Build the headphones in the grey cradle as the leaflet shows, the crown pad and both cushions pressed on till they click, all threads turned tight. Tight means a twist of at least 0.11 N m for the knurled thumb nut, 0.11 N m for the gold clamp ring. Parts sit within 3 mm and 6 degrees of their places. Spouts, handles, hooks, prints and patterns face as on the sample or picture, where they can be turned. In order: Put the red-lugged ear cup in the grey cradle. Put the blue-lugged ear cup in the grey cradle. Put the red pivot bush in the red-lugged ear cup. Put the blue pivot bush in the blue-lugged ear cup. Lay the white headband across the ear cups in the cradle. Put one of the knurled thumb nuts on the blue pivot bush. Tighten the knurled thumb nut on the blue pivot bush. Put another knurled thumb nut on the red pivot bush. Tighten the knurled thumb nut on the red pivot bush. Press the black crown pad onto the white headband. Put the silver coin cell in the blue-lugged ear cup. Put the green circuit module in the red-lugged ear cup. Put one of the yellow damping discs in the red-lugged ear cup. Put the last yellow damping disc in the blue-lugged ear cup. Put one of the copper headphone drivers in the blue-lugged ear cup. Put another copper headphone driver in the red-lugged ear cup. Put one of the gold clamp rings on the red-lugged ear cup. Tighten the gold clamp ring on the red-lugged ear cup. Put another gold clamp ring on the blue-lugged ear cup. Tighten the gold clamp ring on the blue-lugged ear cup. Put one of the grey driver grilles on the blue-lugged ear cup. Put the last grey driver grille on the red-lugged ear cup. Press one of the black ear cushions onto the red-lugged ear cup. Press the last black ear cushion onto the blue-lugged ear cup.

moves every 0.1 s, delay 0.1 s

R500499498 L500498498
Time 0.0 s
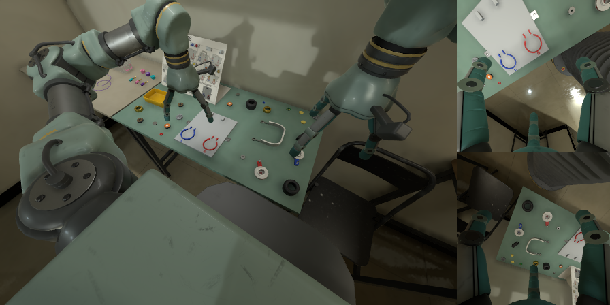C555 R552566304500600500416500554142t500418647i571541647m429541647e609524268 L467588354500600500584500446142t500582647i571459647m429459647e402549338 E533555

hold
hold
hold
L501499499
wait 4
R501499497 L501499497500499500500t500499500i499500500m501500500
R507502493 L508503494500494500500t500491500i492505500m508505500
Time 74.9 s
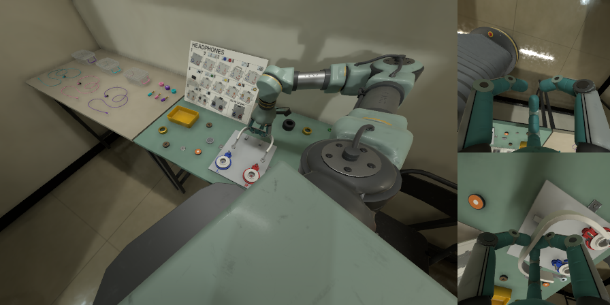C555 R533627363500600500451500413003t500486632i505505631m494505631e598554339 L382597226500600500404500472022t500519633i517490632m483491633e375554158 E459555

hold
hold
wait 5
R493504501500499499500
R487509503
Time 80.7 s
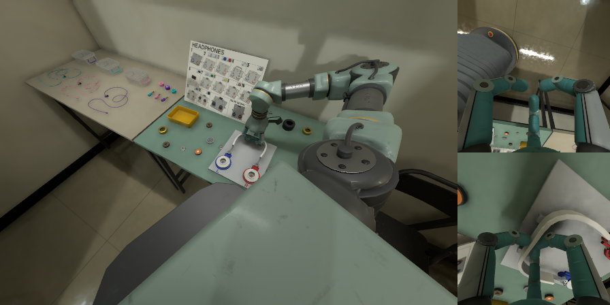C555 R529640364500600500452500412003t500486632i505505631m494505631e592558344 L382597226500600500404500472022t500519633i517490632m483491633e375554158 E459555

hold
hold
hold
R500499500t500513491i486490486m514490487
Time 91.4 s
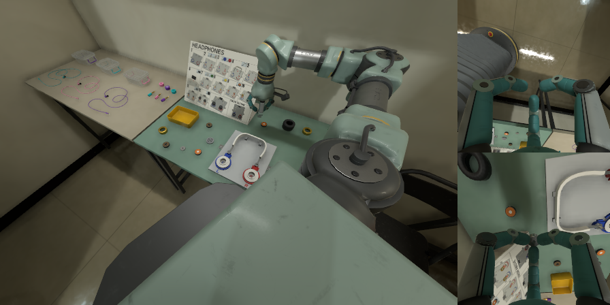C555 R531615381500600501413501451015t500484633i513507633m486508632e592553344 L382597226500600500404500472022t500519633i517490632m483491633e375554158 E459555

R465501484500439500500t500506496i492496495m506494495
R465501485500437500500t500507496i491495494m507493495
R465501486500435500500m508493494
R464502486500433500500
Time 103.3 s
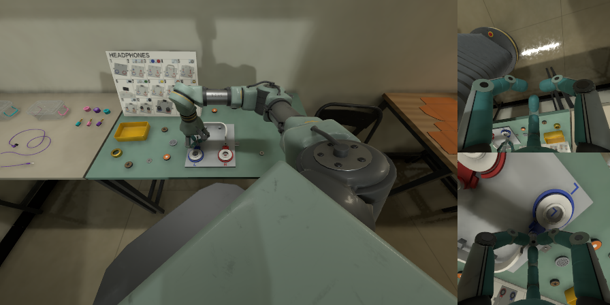C555 R463637357499600500401499490015t500484632i513506632m486506632e534581357 L382597226500600500404500472022t500519633i517490632m483491633e375553158 E459555

hold
hold
R502503499499499499500t500507495i492495495m508495494
R502502499499497499500t500503499i497498499m503498499
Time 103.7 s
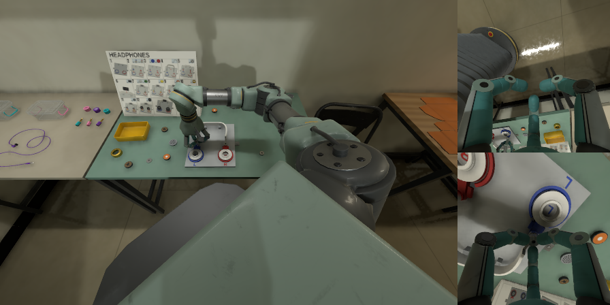C555 R463637357499600501400499498015t500484632i513506632m486506632e534582357 L382597226500600500404500472022t500519633i517490632m483491633e375553158 E459555

R502501499500490499500t500499500i501500500m499500500
R502500500500481500500t500498500i502501500m498501500
R502498500500462500500t500496500i504502500m497502500
R502497500500444500500t500495500i504502500m496503500
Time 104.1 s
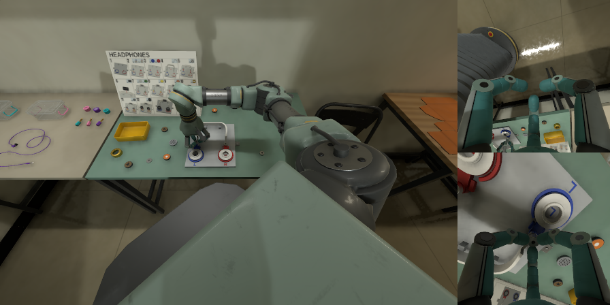C555 R463637357500600500401500484017t500483632i514507632m485506632e534581357 L382597226500600500404500472022t500519633i517490632m483491633e375553157 E459555

R502496500500431500500t500497500i504502500
R501497500500426501500i503502500m499502500
R501498500500425500500
R501499500500425500500m500501500
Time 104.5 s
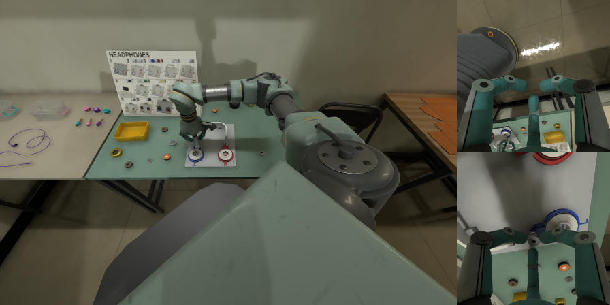C555 R463636357500600500442500419025t500479632i518509632m482509632e534575359 L383597226500600500404500472022t500519633i517490632m483491633e375553157 E459555

R502499500500425500500i500501500
R502499500500425500500
R502498500500424501500
R501498499500424501500m500501500
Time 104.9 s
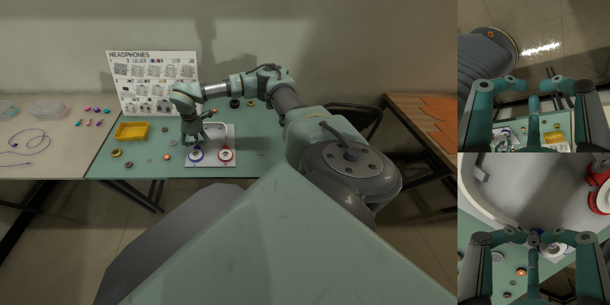C555 R463636357500600500526500403026t500479632i518510632m482510632e533568360 L383597226500600500404500472022t500519633i517490632m483491633e375553157 E459555

R501498500500424500500
R501499499501425500500
R501499500501425500500
R501499499500425500500
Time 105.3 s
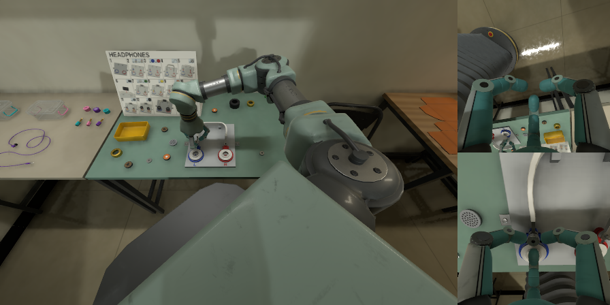C555 R463636357500600500591500459026t500479632i518510632m482511632e532562361 L383597226500600500404500472022t500519633i517490632m483491633e375553157 E459555

R501498500500425500500
R501499500500425500500
R501499500500425500500
R501499499500424500500
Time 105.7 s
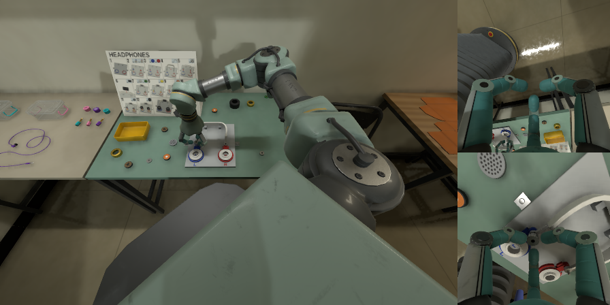C555 R463636357500600500590500544026t500479632i518510632m482511632e531557362 L383597226500600500404500472022t500519633i517490632m483491633e375553157 E459555

R501499500500424500500
R501499500500424500500
R501500500500425500500
R501501499500427500500
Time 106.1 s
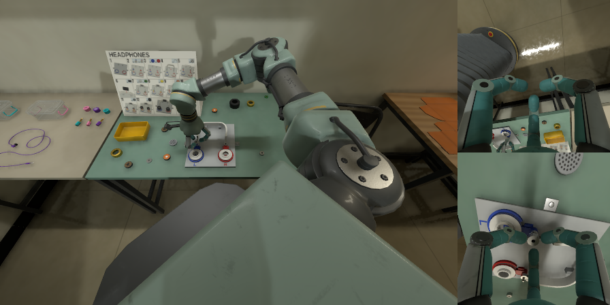C555 R463636357500600500522500598026t500479632i518510632m482511632e529552362 L383597226500600500404500472022t500519633i517490632m483491633e375553157 E459555

R501502500500438500500
R501502499500452500500
R501501500500471500500
hold
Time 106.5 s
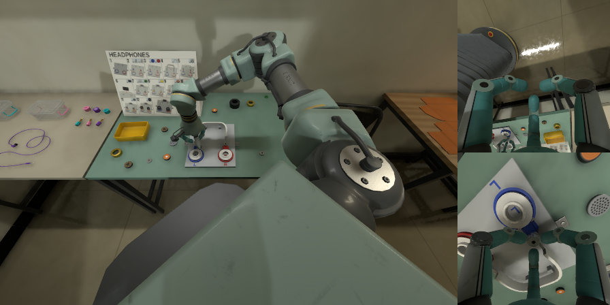C555 R463637357500600500454500589026t500479632i518510632m482511632e528549362 L383597226500600500404500472022t500519633i517490632m483491633e375553157 E459555

hold
hold
hold
R502499500500502500500t500505500i496498500m504498500
R502499500500505500500
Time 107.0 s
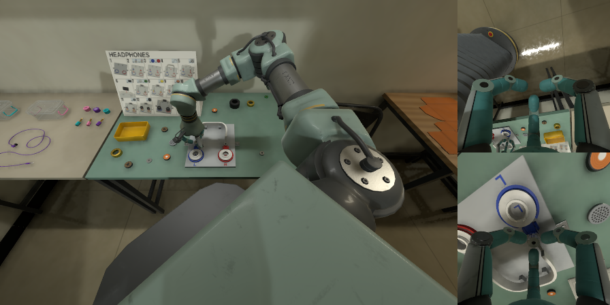C555 R463637357500600500448500585026t500479632i518510632m482511632e527549362 L383597226500600500404500472022t500519633i517490632m483491633e375553157 E459555

R502499500500511500500m504498500
R501499499500519500500t500503500i496498500m504498500
R501499499500532500500t500498500i501500500m504498500
R501499500500545500500t500499500i499500500m500499500
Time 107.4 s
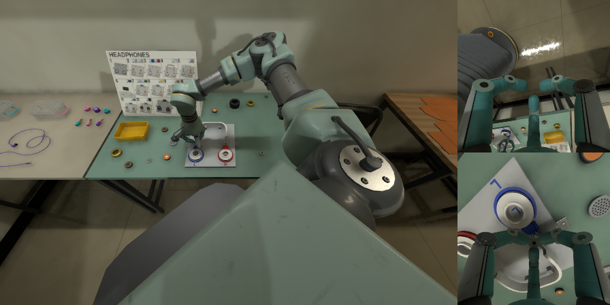C555 R463637357500600500461500592017t500484632i515508633m486508633e528549362 L383597226500600500404500472022t500519633i517490632m483491633e375553157 E459555

R501499500500558501500t500501499i497499498m502498498
R501499500500567501500t500504498i495497497m502497497
R501499499500571500500t500504498i495497497m504497497
R502499500500573500500t500504498i495497497m505497497
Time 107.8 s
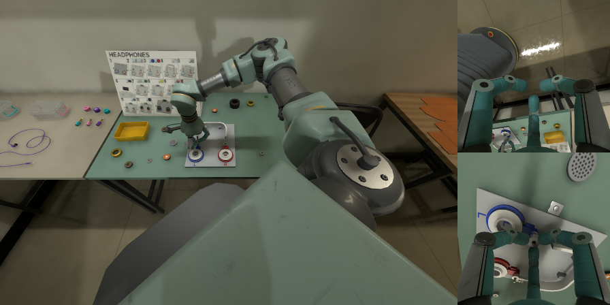C555 R463637357499600500527500596016t500484632i514508632m487507631e529552362 L383597226500600500404500472022t500519633i517490632m483491633e375553157 E459555

R502499500500573500500i494497496
R501499500500574500500t500505497i493496496m506497497
R501499500500573500500
R501499500500573500500m506497496
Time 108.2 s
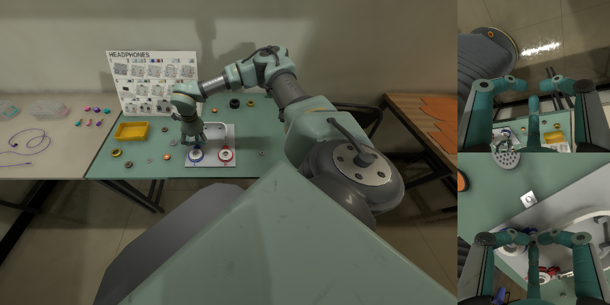C555 R463637357500600500591500542015t500484632i514508632m488507631e531557362 L383597226500600500404500472022t500519633i517490632m483491633e375553157 E459555

R501499500500573500500
R501499500500574500500
R501499500500574500500
R501499500500573500500
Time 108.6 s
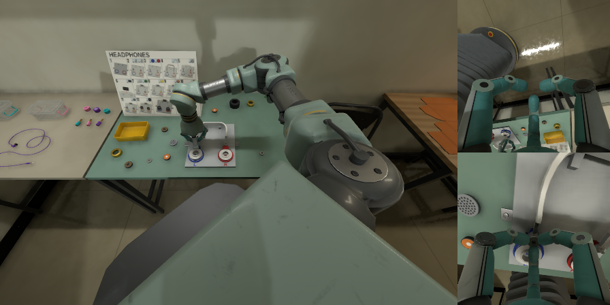C555 R463637357500600500591500459015t500484632i514508632m488507631e532562362 L383597226500600500404500472022t500519633i517490632m483491633e375553157 E459555

R501500499500573500500
R501499499500573500500
R501499499500573500500
R501499500500573500500
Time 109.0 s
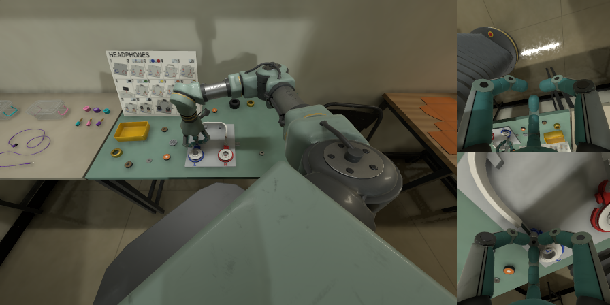C555 R463637357500600500529500404015t500484632i514508632m488507631e533567361 L383597226500600500404500472022t500519633i517490632m483491633e375553157 E459555

R501500500500573500500
R501500500500574500500
R502499499500574500500
R502499499500573500500
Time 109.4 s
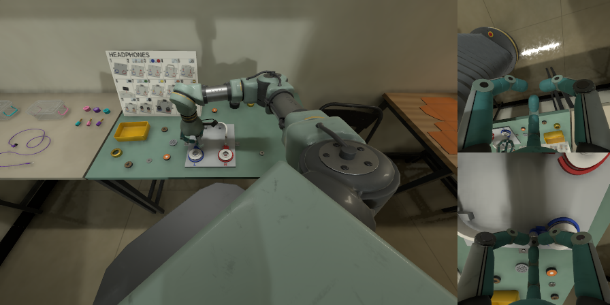C555 R463637357499600500446500416015t500484632i514508632m488507631e534573359 L383597226500600500404500472022t500519633i517490632m483491633e375553157 E459555

R501499499500573500500
R501500499500569500500
R501500499500550500500
hold
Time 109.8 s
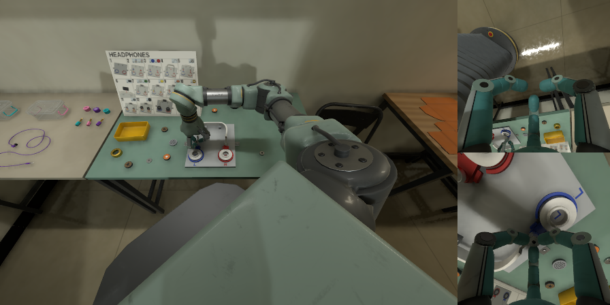C555 R463637357499600500401499484015t500484632i514508632m488507631e534580358 L383597226500600500404500472022t500519633i517490632m483491633e375553157 E459555

R501499500
Rt500504497i496497497m503498498
R501499500500500500500
Rt500503498i497498498m502499499
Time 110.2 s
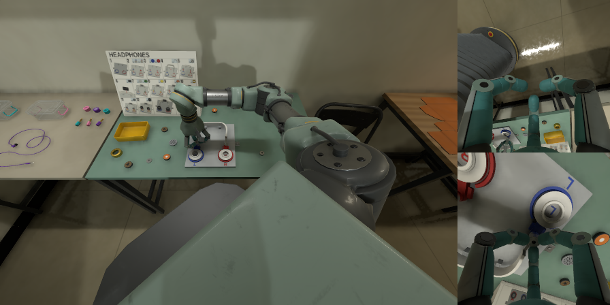C555 R463637357500600500400500498015t500484632i514508632m487507632e534582357 L383597226500600500404500472022t500519633i517490632m483491633e375553157 E459555

R501498500500499500500t500501500i499499500m501500500
R501498500500497500500t500499500i501500500m499500500
R501497500500490500500t500497500i502501500m498501500
R501496500500481500500t500496500i503502500m497502500
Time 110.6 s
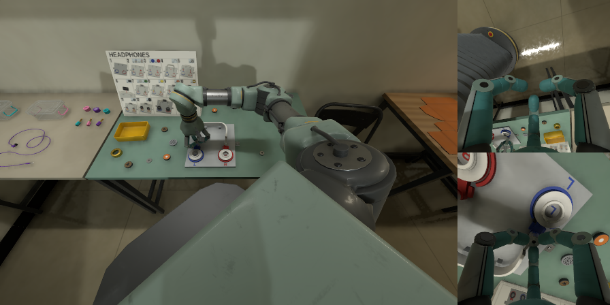C555 R463637357500600500400500496016t500483632i515508632m487507632e534581357 L383597226500600500404500472022t500519633i517490632m483491633e375553157 E459555

R501496500500462500500m497502500
R501496499500444501500m497502500
R502497499500431500500t500499500i501501500m497502500
R502497499500426500500
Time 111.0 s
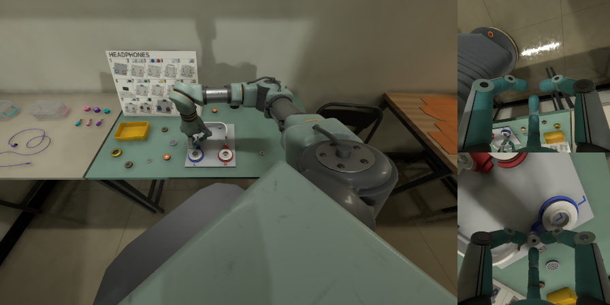C555 R463636357500600500413500451023t500480632i517510632m484509632e534578358 L383597226500600500404500472022t500519633i517490632m483491633e375553157 E459555

R501498500500425500500
R501499500500425500500m499501501
R501499500500425501500
R501499500500425501500
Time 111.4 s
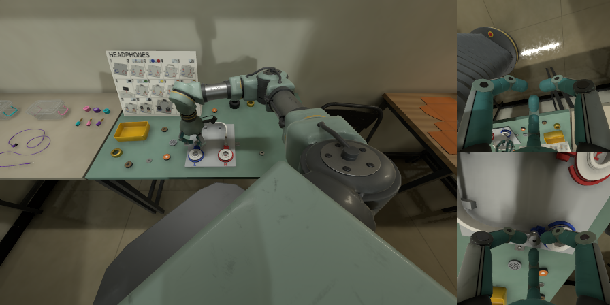C555 R463636357500600500482500402025t500479632i518510632m482510632e534571360 L383597226500600500404500472022t500519633i517490632m483491633e375553157 E459555

R501499499500425500500
R501498500500425500500
R501498500500424500500
R501498500500424500500
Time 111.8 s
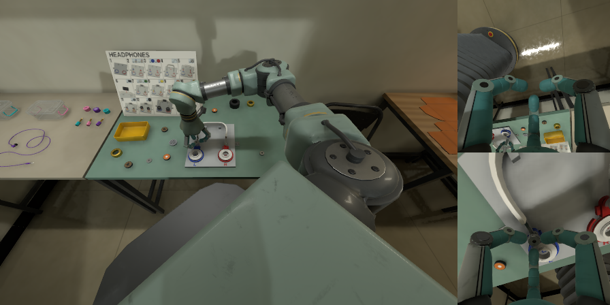C555 R463636357500600500564500424026t500479632i518510632m482511633e533565361 L383597226500600500404500472022t500519633i517490632m483491633e375553157 E459555

R501499499500424501500
R501499499500425501500
R502499499500425501500
R502499500501425500500
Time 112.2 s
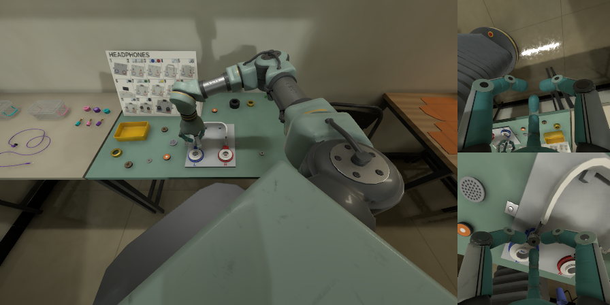C555 R463636357500600500600500502026t500479632i518510632m482511633e532560362 L383597226500600500404500472022t500519633i517490632m483491633e375553157 E459555

R501499500501425500500
R501498500500425500500
R501498500500425500500
R501499500500424500500
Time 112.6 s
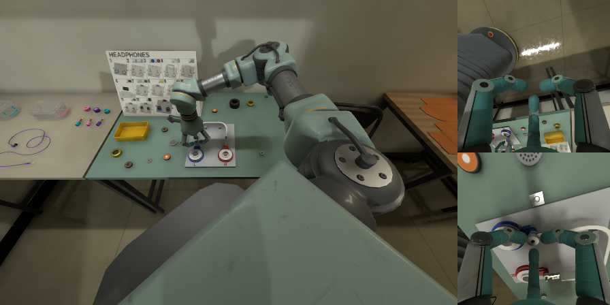C555 R463636357500600500562500578026t500479632i518510632m482511633e530555362 L383597226500600500404500472022t500519633i517490632m483491633e375553157 E459555

R501500500500424500500
R501502499500427500500
R501502500500438500500
R501502499500452500500
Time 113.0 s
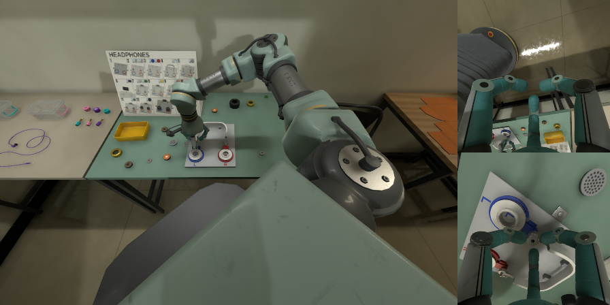C555 R463637357500600500480500598026t500479632i518510632m482511633e529550362 L383597226500600500404500472022t500519633i517490632m483491633e375553157 E459555

R501501500500471500500
hold
hold
hold
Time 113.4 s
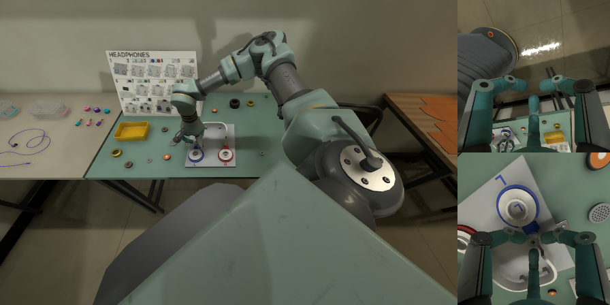C555 R463637357500600500448500586026t500479632i518510632m482511633e528549362 L383597226500600500404500472022t500519633i517490632m483491633e375553157 E459555

hold
R501499499500502500500t500505500i496498500m504497500
R501499499500505500500
R501499499500511500500m504497500
R501499500500518500500t500504500i496498500m505498499
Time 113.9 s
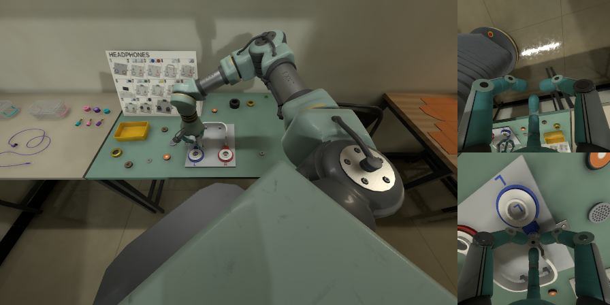C555 R463637357500600500450500586020t500483632i515509632m484509633e527549362 L383597226500600500404500472022t500519633i517490632m483491633e375553157 E459555

R502499500500532500500t500498500i501500500m505498500
R502499500500545501500t500499500i499499499m501499499
R501499500500558501500t500502498i496498497m503497497
R501499500500566500500t500505497i494497496m503497496
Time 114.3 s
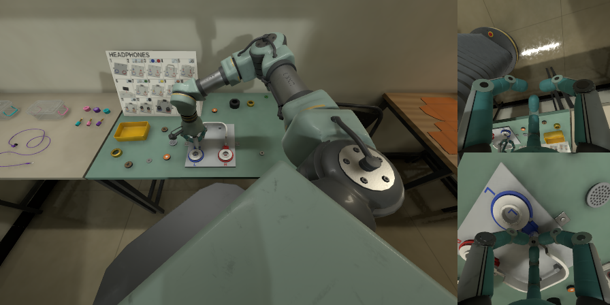C555 R463637357500600500480500598017t500482632i515508633m488508633e528550362 L383597226500600500404500472022t500519633i517490632m483491633e375553157 E459555

R501499499500571500500t500504498i495498497m502498498
R501499500500573500500i496498498
R501499499500574500500
R501499500500574500500i497497498m502499499
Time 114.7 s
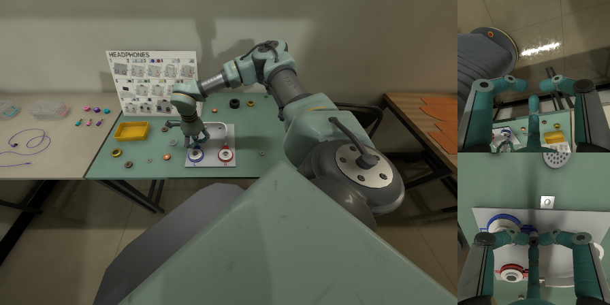C555 R463637357500600500556500583015t500483632i514508632m488507631e530555362 L383597226500600500404500472022t500519633i517490632m483491633e375553157 E459555

R501500500500574500500
R501500500500573500500
R501500500500573500500
R501500500500573500500
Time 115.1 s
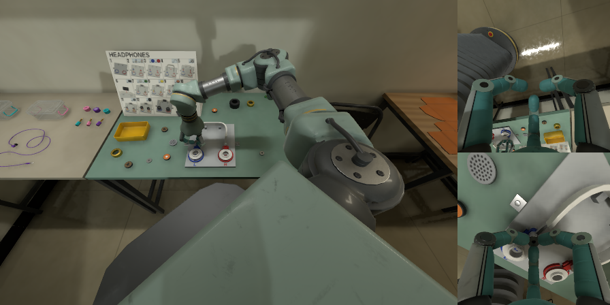C555 R463637357500600500599500511015t500484632i514508632m488507631e531559362 L383597226500600500404500472022t500519633i517490632m483491633e375553157 E459555

R501499500500573500500
R501499500500573500500
R501500500500573500500
R501500499500574500500m501498500
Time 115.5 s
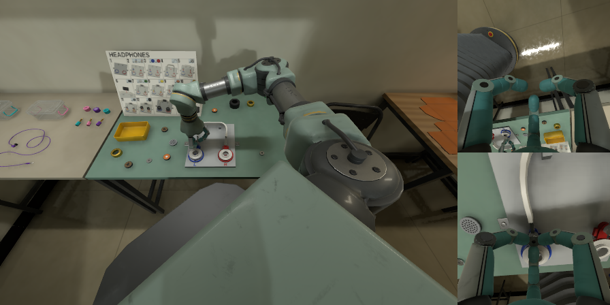C555 R463637357500600500574500432015t500484632i514508632m488507631e532565361 L382597226500600500404500472022t500519633i517490632m483491633e375553157 E459555

R502499499500574500500
R502499499500574500500t500504497i496496497m502498499
R502500500500573500500
R501500500500573500500t500505497i495495497m503497498
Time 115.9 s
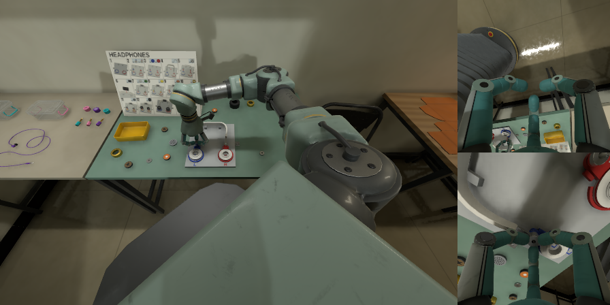C555 R463637357500600500496500400015t500483632i514508632m488507632e534570360 L383597226500600500404500472022t500519633i517490632m483491633e375553157 E459555

R501500499500573500500t500506496i494495496m504497497
R501500499500573500500
R501500499500573500500
R501500499500569500500
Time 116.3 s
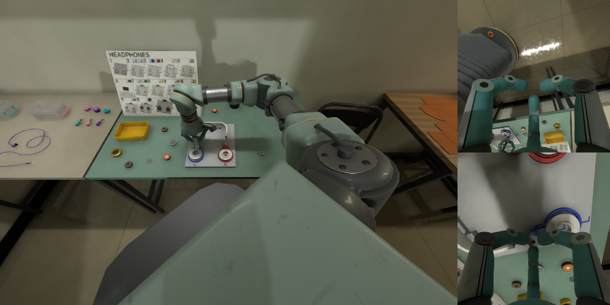C555 R463637357500600500422500438015t500483632i514508631m487506632e534576359 L383597226500600500404500472022t500519633i517490632m483491633e375553157 E459555

R501500499500550500500
hold
hold
hold
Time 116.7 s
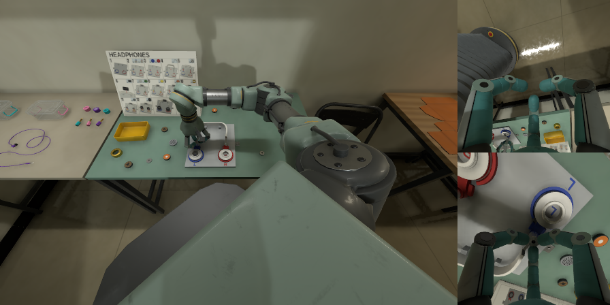C555 R463637357500600500400500497015t500483632i513508631m487506632e534581357 L383597226500600500404500472022t500519633i517490632m483491633e375553157 E459555

hold
R502499500t500505496i496496497m503497498
R502498500500497500500t500502499i499498499m501499499
R502497500500490500500t500499500i501500500m499500500
R501496500500480500500t500497500i502501500m498501500
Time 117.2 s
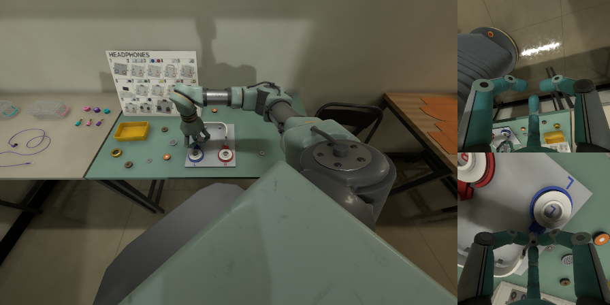C555 R463637357500600500400500497015t500483632i513508631m487506632e534581357 L383597226500600500404500472022t500519633i517490632m483491633e375553157 E459555

R501495499500461501500t500496500i503502500m497502500
R501495500500443501500i503502500m497502500
R501497499500431500500t500498500m497502500
R501498500501426500500i502501501m497502501
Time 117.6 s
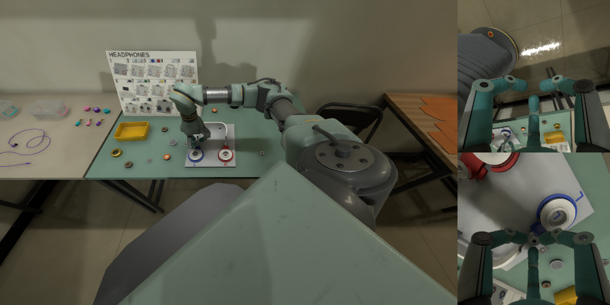C555 R463636357499600500408499460021t500480632i516509631m485508632e534578358 L383597226500600500404500472022t500519633i517490632m483491633e375553157 E459555

R501498500500425500500m498502501
R501498500500425500500
R501498500500425500500
R501499499500425500500
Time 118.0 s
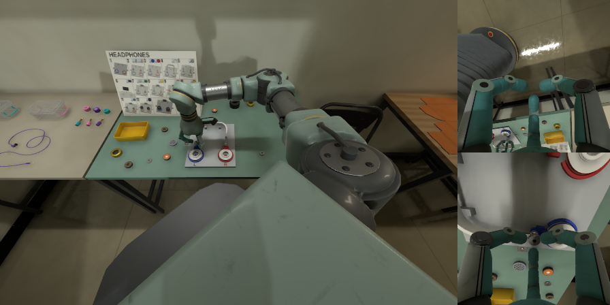C555 R463636357500600500471500404025t500479632i518510632m482510632e534571360 L383597226500600500404500472022t500519633i517490632m483491633e375553157 E459555

R501499499500425500500
R501499499500425500500
R501499500500425501500
R501498500500424501500
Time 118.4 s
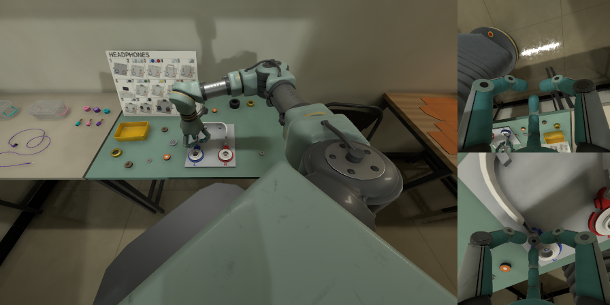C555 R463636357500600500556500417025t500479632i518510632m482510632e533565361 L383597226500600500404500472022t500519633i517490632m483491633e375553157 E459555

R502498500500424500500
R502498500500424500500
R501499500500425500500
R501499500500425500500
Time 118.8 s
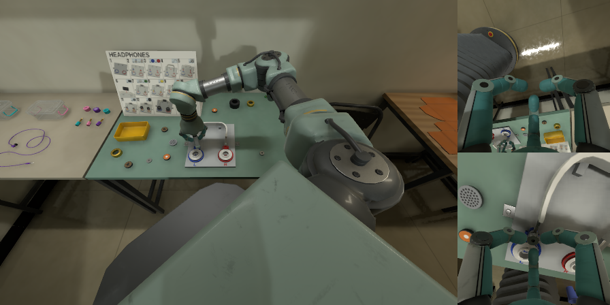C555 R463636357500600500600500491025t500479632i518510632m482510632e532559362 L383597226500600500404500472022t500519633i517490632m483491633e375553157 E459555

R501499499500425500500
R501499499500425500500
R501499499500425501500
R501499500500425501500
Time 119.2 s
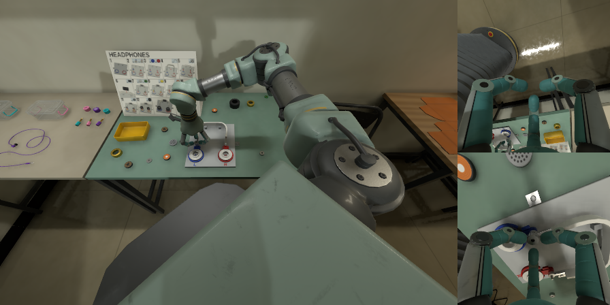C555 R463636357500600500570500571025t500479632i518510632m482510632e530554362 L383597226500600500404500472022t500519633i517490632m483491633e375553157 E459555

R501500500500424500500
R501501500500426500500
R501502500500437500500
R501502500500452500500
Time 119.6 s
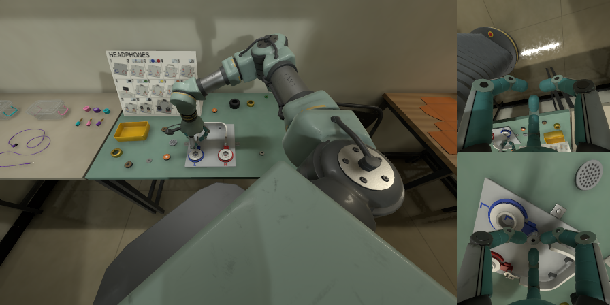C555 R463636357500600500490500599025t500479632i518510632m482510632e529550362 L383597226500600500404500472022t500519633i517490632m483491633e375553157 E459555

R501502500500472500500
R501501499500487500500
hold
hold
